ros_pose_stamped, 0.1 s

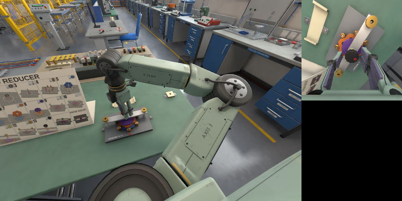R 579 -33 112, 0 0 -100, -91 -42 0, 52. Base. Camera 231 -30 520, 64 -26 -72, -38 -93 0
pose: {position: {x: 0.5787, y: -0.0332, z: 0.1123}, orientation: {x: -0.842, y: 0.539, z: 0.000, w: 0.001}}
gripper: {position: 0.0516}
base: {forward: 0.0000, left: 0.0000, turn_left: 0.000}

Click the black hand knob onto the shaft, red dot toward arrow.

pose: {position: {x: 0.5789, y: -0.0332, z: 0.1356}, orientation: {x: -0.842, y: 0.539, z: -0.001, w: 0.002}}
gripper: {position: 0.0796}
base: {forward: -0.0001, left: 0.0000, turn_left: 0.000}
